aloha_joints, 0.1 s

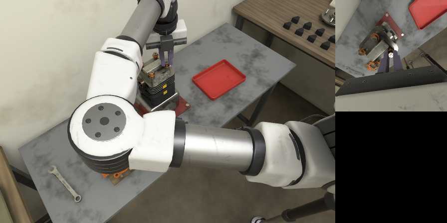R joints -55 99 85 110 80 91 -26, 706 -12 979, 1 -1 -100, -50 -87 0, 12. Torso joints 646. Base. Camera 305 287 1458, 45 -32 -84, -63 -77 -4
[-0.954, 1.726, 1.481, 1.925, 1.399, 1.588, -0.458, 0.11, 0.646, 0.000, 0.000, 0.000]

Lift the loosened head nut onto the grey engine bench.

[-0.955, 1.765, 1.505, 1.926, 1.375, 1.555, -0.961, 0.00, 0.646, 0.000, 0.000, 0.000]
